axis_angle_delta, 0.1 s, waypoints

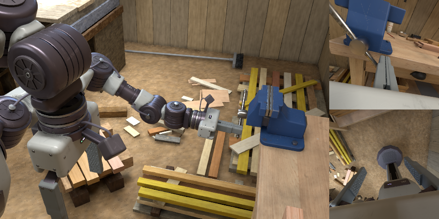R 376 27 1139, 0 0 -100, 0 -100 0, 104. L 622 568 898, 100 0 -7, 0 -100 0, 0. Camera 599 -269 1536, -23 79 -57, 96 28 0

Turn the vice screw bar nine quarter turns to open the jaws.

right position: 0.1 0.2 0.0
left position: 0.1 4.9 -3.3; rotation: -0.04 0.95 0.32 1.3; gripper: 0.0
